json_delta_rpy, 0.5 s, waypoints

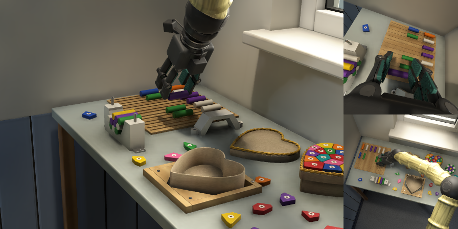R 858 -126 897, 24 52 -82, 92 -38 2, 49. Camera -123 -899 1295, 73 58 -35, 63 -78 1

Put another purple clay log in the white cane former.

{"arm": {"position": {"x": -110.5, "y": 49.4, "z": 3.4}, "rotation": {"roll": 0.1, "pitch": 0.5, "yaw": 0.2}, "grip": 0.42}}
